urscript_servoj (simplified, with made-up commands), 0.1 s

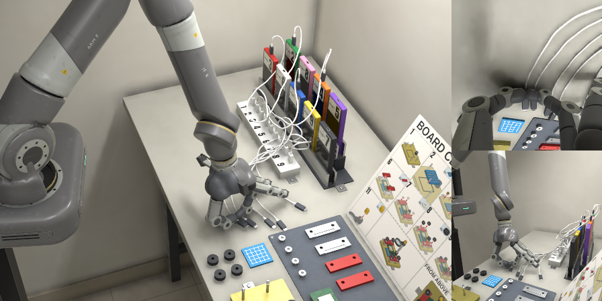R joints -39 43 -23 127 -119 -12 114, 494 109 5, 16 -6 -98, 82 56 10, 0, tips 0 -13 158, 30 124 158, 0 6 160, -30 126 156. Torso joints 843. Base. Camera 361 -1024 1251, 7 74 -67, 100 -9 1
servoj([-0.6783, 0.7451, -0.3973, 2.2116, -2.0717, -0.2025, 1.9947])
rq_move(255)
set_thumb([0.000, -0.013, 0.158])
set_index([0.030, 0.124, 0.158])
set_middle([0.000, 0.006, 0.160])
set_ring([-0.030, 0.126, 0.156])
set_torso([0.843])
set_base([0.000, 0.000, 0.0000])

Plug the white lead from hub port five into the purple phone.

servoj([-0.7019, 0.7249, -0.4230, 2.2203, -2.0703, -0.2190, 2.0133])
set_thumb([0.000, 0.007, 0.144])
set_index([0.030, 0.126, 0.155])
set_middle([0.000, -0.025, 0.135])
set_base([0.000, 0.000, 0.0001])
